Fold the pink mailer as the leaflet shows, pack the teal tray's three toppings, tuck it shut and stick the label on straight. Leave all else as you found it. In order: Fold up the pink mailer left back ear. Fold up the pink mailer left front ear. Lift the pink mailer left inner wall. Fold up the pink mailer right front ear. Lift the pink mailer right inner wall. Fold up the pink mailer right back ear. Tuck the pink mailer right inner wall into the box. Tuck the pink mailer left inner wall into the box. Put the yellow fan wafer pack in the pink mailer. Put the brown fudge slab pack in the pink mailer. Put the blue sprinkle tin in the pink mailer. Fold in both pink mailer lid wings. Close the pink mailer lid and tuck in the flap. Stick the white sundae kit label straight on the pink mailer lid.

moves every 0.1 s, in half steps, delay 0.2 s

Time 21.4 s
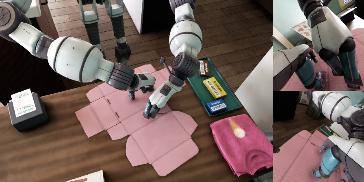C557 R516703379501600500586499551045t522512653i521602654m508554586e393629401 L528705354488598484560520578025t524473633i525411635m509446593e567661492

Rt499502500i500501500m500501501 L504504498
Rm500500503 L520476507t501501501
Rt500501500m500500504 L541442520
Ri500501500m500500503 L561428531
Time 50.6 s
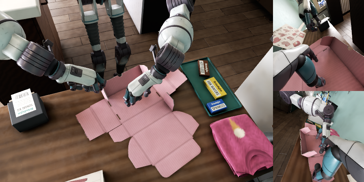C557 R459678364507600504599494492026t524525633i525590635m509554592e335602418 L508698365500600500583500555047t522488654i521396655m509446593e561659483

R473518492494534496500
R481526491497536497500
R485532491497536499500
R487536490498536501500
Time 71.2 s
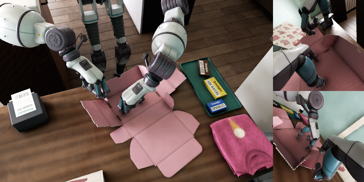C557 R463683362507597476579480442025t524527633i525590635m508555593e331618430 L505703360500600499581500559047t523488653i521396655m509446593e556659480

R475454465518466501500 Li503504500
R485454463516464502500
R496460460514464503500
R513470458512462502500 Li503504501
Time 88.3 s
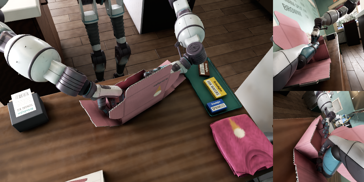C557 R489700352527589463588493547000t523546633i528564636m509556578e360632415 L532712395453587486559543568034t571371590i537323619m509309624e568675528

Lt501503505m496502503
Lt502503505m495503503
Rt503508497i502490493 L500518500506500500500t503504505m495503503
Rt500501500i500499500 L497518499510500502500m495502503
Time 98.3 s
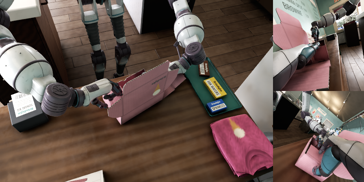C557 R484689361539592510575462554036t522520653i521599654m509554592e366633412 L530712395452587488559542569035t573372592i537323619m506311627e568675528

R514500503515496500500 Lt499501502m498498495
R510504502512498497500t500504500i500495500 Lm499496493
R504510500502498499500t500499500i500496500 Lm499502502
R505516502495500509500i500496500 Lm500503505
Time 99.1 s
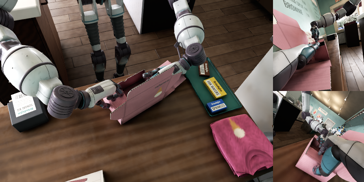C557 R486692362529595512577469555030t521522653i522591655m509554592e370632410 L531712395451586490558542570036t573372592i537323619m506308622e568675527

R499522498481500527500t500507499i500495499m500500498 Lt500501502m499503505
R499522498483500527500t500507499i500495499m500500497e504476483 Lm499502502
R498518496485500521500i500495500e505478485 Lm498504504
R496514495486500519500t500503500i500496500m500500498 Lm498504505
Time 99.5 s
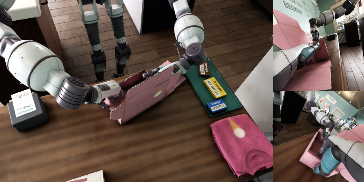C557 R485696361511599499581491558022t522528652i522586654m509554591e371628407 L531712395451586489558542570036t573373593i537323619m507309623e568675527

R495508493489500515500t500503500 Lt501501501m498502503
R495508493493500509500t500503500i501496499 Lm498502503
R497506493498500505500t500503500 Lm498504505
R497506493497500503500i501496500 Lt501501501
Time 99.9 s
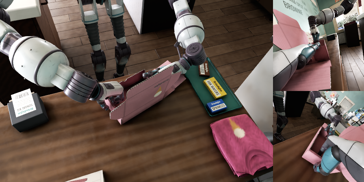C557 R483698360501600491581504558017t522532652i523584654m509554589e372625405 L531712395451586489558542570036t573373593i537323619m507309624e568675527

R494506492497500503500t500502500i500496500
R495506493t500502500i500495500 Lm497504505
Rt500503500i500495499 Lm497503504
Ri501494499
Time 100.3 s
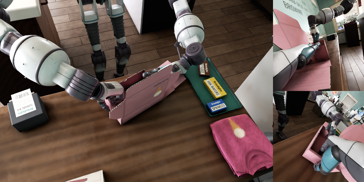C557 R483698360498599489581507558014t522534652i523582655m509555589e372625405 L531712395451587489558542570035t573373593i537323619m507311626e568675527

Rt500502500
Rt500502500i501494499
Lm496503503
hold
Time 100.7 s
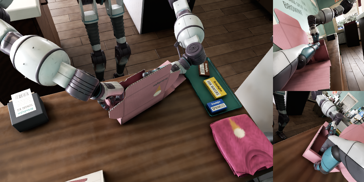C557 R483698360498599489581508558010t522537652i523581654m509555588e372625405 L531712395451587489558542570035t573372593i537323619m507311626e568675527

Rt499502500i500495499 Lt502501501
Lm497501502
R498506494i501494499 Lt503502500m497501501
hold
R498508496t500502499 Lt501501501m497501501
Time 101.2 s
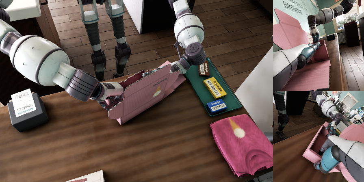C557 R483698360498599489581507558008t522538653i523580654m509554588e372625405 L531712395451587489558542570036t573372592i537323619m506310626e568675527

R496506495506500493500 Lt500501501m497502502
R495504493513500484500i500494499 Lt500501501
R492502492517500478500t501504499i501493498m499500500
R492502490517500478500t501506499m500500499
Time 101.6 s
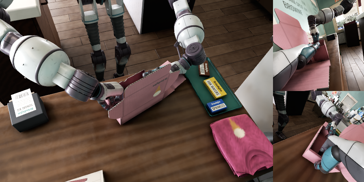C557 R483698360502600492581503558008t522538652i524579654m509554588e371626406 L531712395451587489558542570035t572372592i537323619m506310626e568675527

R492502490517500478500t501507499i501493499 Lt501501502
R494502492518500475500t501507498i501493498m500499499 Lt500501502
R495502493518500475500t500507498i501491498 Lt502501502m497501502
R495500493517502478500t501508498i502489497m500500499 Lt500501501
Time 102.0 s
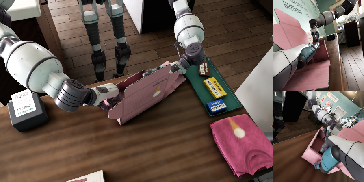C557 R482698359518598503580484558006t522540652i524577655m509555587e370631409 L531712395451587489558542570035t572372592i537323619m506311626e568675527

R496498495517502478500t501509498i502488497m500500499 Lt501501501m497502502
R496500495517500478500t501510497i502487496m500500498e508518508 Lm497501502
R498502496513500484500t501511497i501486496 Lt500501501m497502502
Rt502512497i502485495
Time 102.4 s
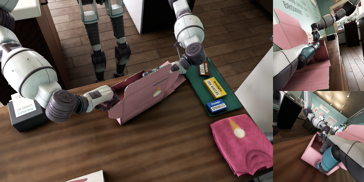C557 R482697359534593515576464554004t522541652i524576655m509555586e371635411 L531712395451587489558542570035t572372592i537323619m506310626e568675527

R501500497501500497500t502513497i502484495m500500499 Lt502501501
Lt503502501
R502502499t502514496i503482494m500500499 Lm497502503
R504502500495500509500t502515495i503481493m500500498 Lt499501502
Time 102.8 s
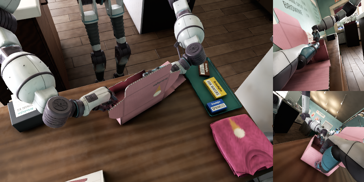C557 R482697359539590518574458553004t521541652i524577655m509555584e372636411 L531712395451587489558542570035t573372592i537323619m506310625e568675527

R505504502486500519500 Lt497500502
R507504501482500525500t503517495i503480493 Lm498504504
R505506502483500527500t503519494 Lt496499502m498504504
R505506502481500527500t503520493i504480493m500501499 Lt499500501m498503502
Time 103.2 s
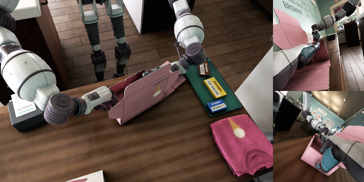C557 R482697359530595512577469555004t522541652i524575654m509555582e370633410 L530712395451587489558542569036t572373592i537323619m506310625e568675527

R505508502482500529500t503522493i504480493 Lt498500501m498501501
R505512502482500529500e507470480 Lt499501501m498500500
R503516503482500529500t502524491i503479492m500500499 Lt497500502m498501501
R498514501489500515500t502526490m500500498 Lt500501502m499501501
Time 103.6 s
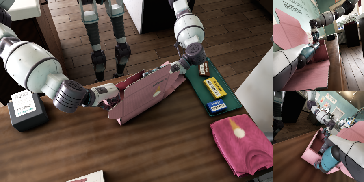C557 R483697359511599499581492558005t523539653i525574654m509555581e371627406 L531712395451586489558542570034t571372591i537323619m506311626e568675527

R494512496503500497500t502528490i503479493 Lt501501502
R491510493513498484500 Lt499501502
R488508492515498479500 Lt497501502
R491508493515500479500
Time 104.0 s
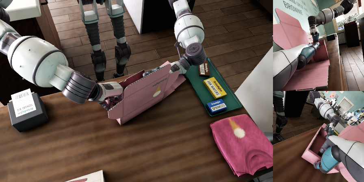C557 R483697359506600495582498558005t523538653i525572653m509556580e371626406 L531712395451586489558542570035t573372591i537323619m506311626e568675527

R493508494516500480500i503477491m500500499 Lt499501502m498502502
R494506496517500478500 Lt501501502
R494504496517500478500 Lt500501502m498502502
R496502495517498478500 Lt498501503m498502503
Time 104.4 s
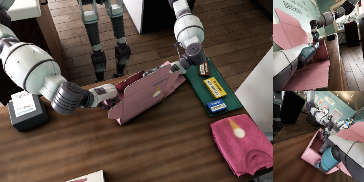C557 R482697359522597507580478556004t523541653i525575655m509556579e370631409 L530712395451586489558542570035t571372591i537323619m506311626e568675527

R497500497517498478500
R498500496511500485500t503523491i503474489
R502502499505500491500e503502501 Lm498501501
hold
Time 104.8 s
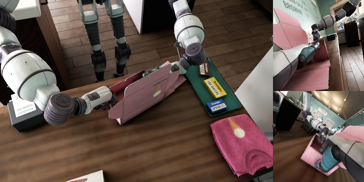C557 R482697359537591517575460553002t523543652i525575655m509556579e372636411 L530712395451586489558542570035t572372592i537323619m506311626e568675527

hold
hold
Lt498500501m498501501
R504502500499500503500i504477491
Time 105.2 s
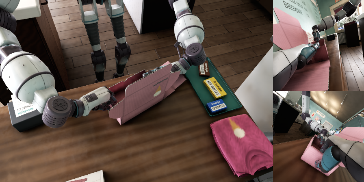C557 R482697359538591518574458553000t522543651i524573654m509555578e372635411 L530712395451586489558542570035t571372592i537323619m506311626e568675527

R505502502492500512500
R508502503485500521500 Lm498501502
R508504503482500525500
R508506503481500527500
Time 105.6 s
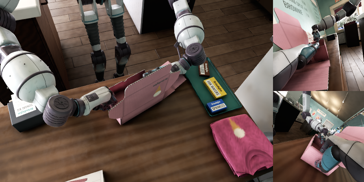C557 R482697359532594514576465554000t522543651i524572654m509555578e371633410 L530712395451586489558542570035t571372591i537323619m506310625e568675527

R508508503481500527500
R506510504481500527500t504523492i504481492
R506512504482500529500
R503514503485500526500
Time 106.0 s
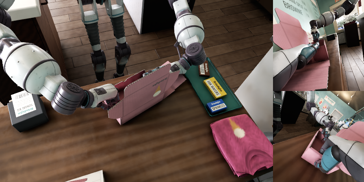C557 R483698359514599500581489558001t523542652i525570653m509555578e371627407 L531712395451587489558542570035t570372592i537323619m506310625e568675527

R497512499496500506500t503526490i502483493e500492494
R492510497508498488500
R490508496516498480500i501485494
R491506495517500478500
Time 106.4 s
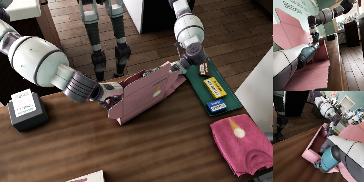C557 R483698359504600493582501558001t524540653i526569652m509555578e371625405 L531712395451586489558542570035t570372591i537323619m506310625e568675527

R493506494517500478500
R494504496517500478500
R496502495517500478500i503481493
R496502495517500478500
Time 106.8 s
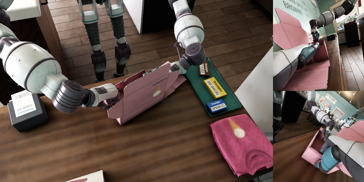C557 R482698359520598505580481557000t523542652i524571653m509555578e370630408 L530712395451586489558542570035t570372591i537323619m506310625e568676527

R498502494516500476500
R498500496515500479500t504522492
R499500498510500487500
Lm498502502
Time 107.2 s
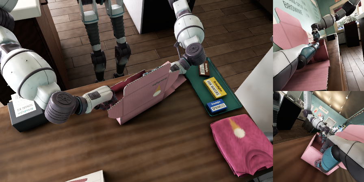C557 R482697359535592516575462554000t523544651i524572654m509555578e371635411 L530712395451587489558542570035t570372591i537323619m506310625e568675527

hold
Lt499501502m498502502
R504502498500500500500t503517494i503483493 Lm498502502
R504506500495500509500t502513496i502487495e497486493
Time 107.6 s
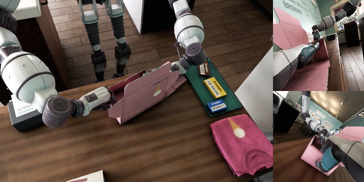C557 R482697359538591518574458553000t523545651i524571654m509555578e372636411 L531712395451586489558542570035t571372591i537323619m506311626e568675527

R504510500489500515500t503510497i502489496
R504510500486500519500t502509497i501492497
R503516501486500519500t502507498i501493498 Lm498501501
R502518499492500512500t502506498i501494498
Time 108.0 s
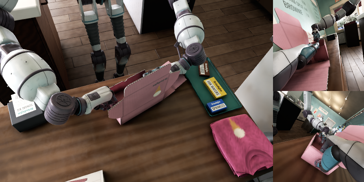C557 R482698359529595512577469555000t523545651i524571653m509555578e371632410 L531712395451586489558542570035t570372592i537323619m506311626e568675527

R502520499498500505500t502505499i501494498
R500522500t501504499i501495498
R500526500t499503499i501494498
R499530498
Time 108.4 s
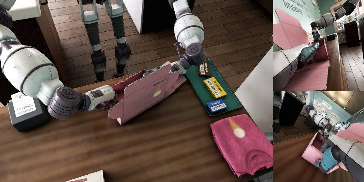C557 R482698358525597507579476557000t523545651i524572653m509556577e370631409 L531712395451586490558542570035t570372592i537323619m506311626e568675527

R499534498 L501516497504500498500m499501501
R499538498 L501518497
R499542498 L500518496m499501502
L500518496503500497500
Rt499504500
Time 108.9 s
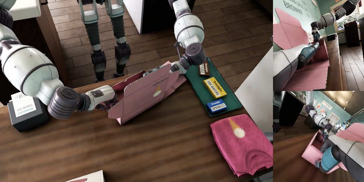C557 R482698359525597507579475557000t523545651i525571653m509557576e371631409 L531712395451586489558542570034t570371591i537323619m506311625e567675527

L503518497504500498500m499502502
hold
Lm499502502
L500516496
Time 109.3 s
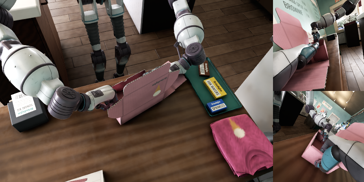C557 R482699359525597507579475557000t523544652i525571653m509557576e371631409 L531712395451586489558542570034t569371591i537323619m506310626e567675527

R499540498 L500516496506500498500t500502504
R497532499 L499514498509500501500
R497524499 L497512499512500502500t499502504
R499516498 L498512501512500504500t498501503
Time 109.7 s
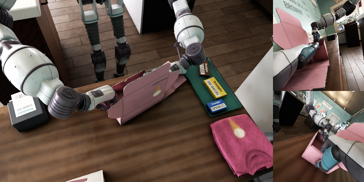C557 R482698359525597507579476557000t523544652i525571653m509557576e370631409 L530712395450586490557542570034t570371591i537323619m507311626e567675527

R499510498 L497512503512500504500
R499508498 L497510503513500505500
Rt500505498i501493498 L497510503513500505500t498500501
Lm497502502
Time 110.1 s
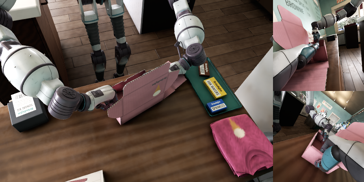C557 R482698359524597507579476557000t522544652i524571653m509556577e370631409 L530712396447585494557540572035t569372593i537323619m507310625e568675526

hold
R499514498 Lt498499500m497501502
R499518498 Lt498499499m497502503
R498522501 L501514502m497502502
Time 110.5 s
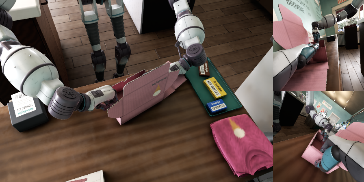C557 R482698358524597507579476557000t522544652i524571653m509556577e370631409 L529711396447584495556540573035t568372593i537323619m506310626e568675526

R500526500 Lt499499499m498502502
R499530498
R497534499
R497538499 L501516497
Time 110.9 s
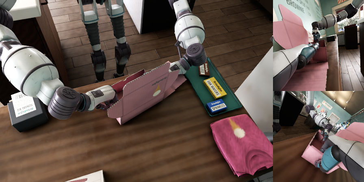C557 R482698358525597507579476557000t523544652i524571653m509556576e371631409 L529711397447584496556539573034t568371592i537323619m505311626e568675526

R497542499e508506499 L501518497504500500500m499501502
L501520497504500498500
L502522495504498498500m499502502
Lm499500500
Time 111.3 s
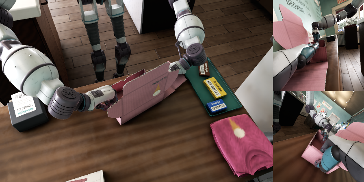C557 R482698358525597507579475557000t523544652i525571653m509557576e371631409 L529712397447585494556540572034t568371591i537323619m506309625e568675526

Lm498501501
Lm498502503
Lm498503503
R497540499 Lm498502503
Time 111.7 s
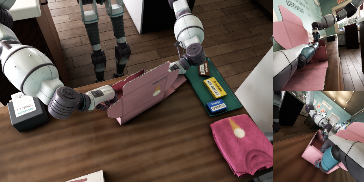C557 R482699358525597507579475557000t523544652i525571653m509557576e371631409 L529712397447585493556541572034t568370590i537323619m507308623e567675526

R497536499 L504520494506500498500t499501502m497504505
R497532499 L505522491502500495500
R497528499 L505524491502500495500m497503503
R497524499 L504524494502500495500t499501503m496503503
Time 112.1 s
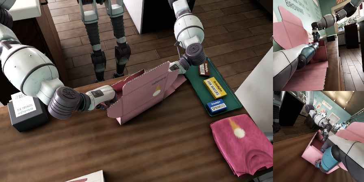C557 R482698359525597507579476557000t523544652i525571653m509557576e371631409 L530712396449585491557542571034t568370590i537323619m507309625e567675527

Lm496503503
L503524497t499502504m496501499
Lm496500498
Lt498502504m496499497
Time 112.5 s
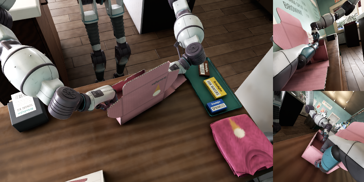C557 R482698359525597507579476556000t522544652i524571653m509556576e370631409 L530712395451586489558542569031t567370591i537323619m507313630e567675527

R497530499 Lt500502503m496499496
R497534499
R497540499 Lt501502503m496499495
R497544499 Lm498501497
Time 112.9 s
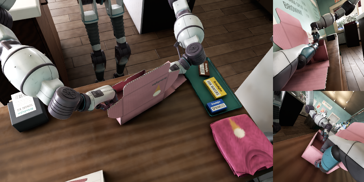C557 R482698358525597507579476557000t522544652i525571653m509556576e371631409 L531712395451586489558542570032t566370591i537323619m505312627e567675527

Lm499500498
Lt500502504m500499499
L499520498504500498500
Lm500500501
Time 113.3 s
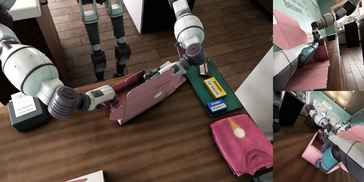C557 R482699358525597507579475557000t523544652i525571653m509557576e371631409 L531712395450586490557542571033t567370591i537323619m504311622e567675526

R497542499 Lt498502504m500501502
R497538499 L498522501508500499500m501501503
R497534499 L497522503512500502500
R497528499 L495522504512500504500t498502504
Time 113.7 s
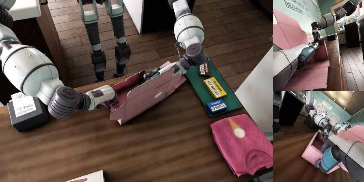C557 R482698358525597507579476557000t523544652i525571653m509557576e371631409 L530712395449586491557541571034t567370591i537323619m506309622e567675526

R497524499 L495522504513500505500t498502504m498502503
Lm498502504
Lt499501503m497503504
L501524502508500499500m496503505
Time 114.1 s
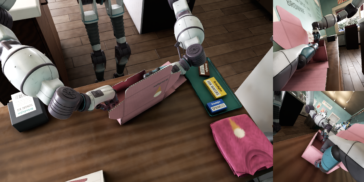C557 R482698358525597507579476557000t522544652i525571653m509556576e370631409 L529712396446584494556541572035t565371593i537323619m508308622e567675526

Lt499501502m496503505
R497530499 Lt501501501m496504505
R497536499 Lm495505506
R497542499 Lt504502501m495505506
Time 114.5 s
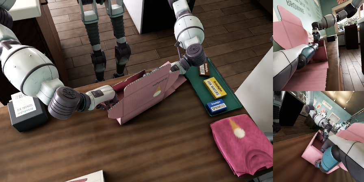C557 R482698358525597507579476557000t523544652i525571653m509556576e371631409 L529712396447584494556541572034t564370593i537323619m508309624e567675526

R497546499
hold
L501526497t502502501m496502503
Lm496502502
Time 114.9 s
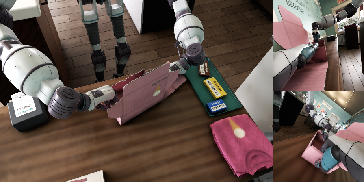C557 R482699358525597507579475557000t523544652i525571653m509557576e371631409 L529712397447584494556541572033t567371592i537323619m507311627e567675526

Lt500501502m496501502
Lt501501502
Lt500501503
R497540499 L504526494506500498500t499501503m496503503
R497534499 L505526491502500495500m496503503
